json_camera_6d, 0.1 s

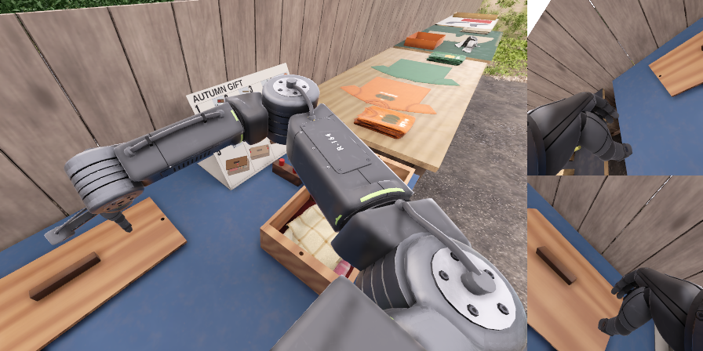R -294 91 443, -3 70 71, -77 -47 43, 43, tips 13 12 105, 17 67 105, 3 68 105, -10 68 102, -23 70 92. L -499 366 65, 0 73 68, 89 30 -33, 44, tips 13 -11 105, 17 -67 105, 3 -68 105, -11 -68 102, -24 -70 92. Base. Head -40 43. Camera 504, 0 -73 -68
{"right": {"position": [-0.294, 0.091, 0.443], "rotation": [-0.634, 0.536, -0.558, -0.773, -0.466, 0.431], "gripper": 0.043, "thumb": [0.013, 0.012, 0.105], "index": [0.017, 0.067, 0.105], "middle": [0.003, 0.068, 0.105], "ring": [-0.010, 0.068, 0.102], "little": [-0.023, 0.070, 0.092]}, "left": {"position": [-0.499, 0.366, 0.065], "rotation": [0.447, -0.607, 0.657, 0.895, 0.305, -0.327], "gripper": 0.044, "thumb": [0.013, -0.011, 0.105], "index": [0.017, -0.067, 0.105], "middle": [0.003, -0.068, 0.105], "ring": [-0.011, -0.068, 0.102], "little": [-0.024, -0.070, 0.092]}, "base": [0.000, 0.000, 0.000], "head": [-0.701, 0.749]}

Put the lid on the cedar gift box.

{"right": {"position": [-0.348, 0.120, 0.428], "rotation": [-0.633, 0.530, -0.563, -0.773, -0.467, 0.429], "gripper": 0.044, "thumb": [0.013, 0.011, 0.105], "index": [0.017, 0.067, 0.105], "middle": [0.003, 0.068, 0.105], "ring": [-0.010, 0.068, 0.102], "little": [-0.023, 0.070, 0.092]}, "left": {"position": [-0.498, 0.366, 0.065], "rotation": [0.447, -0.608, 0.656, 0.894, 0.306, -0.326], "gripper": 0.045, "thumb": [0.013, -0.011, 0.105], "index": [0.017, -0.067, 0.105], "middle": [0.003, -0.068, 0.105], "ring": [-0.011, -0.068, 0.102], "little": [-0.024, -0.070, 0.092]}, "base": [0.000, 0.000, 0.000], "head": [-0.700, 0.749]}
